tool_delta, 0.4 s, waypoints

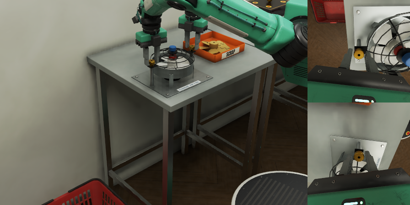R 157 676 1575, 1 100 0, 84 -1 -54, 33. L -11 677 1433, 0 100 0, 87 0 49, 33. Base. Camera 789, 0 52 86, 100 0 0

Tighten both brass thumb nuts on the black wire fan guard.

R501500500500500395500 L500500500499500395500 B500500500
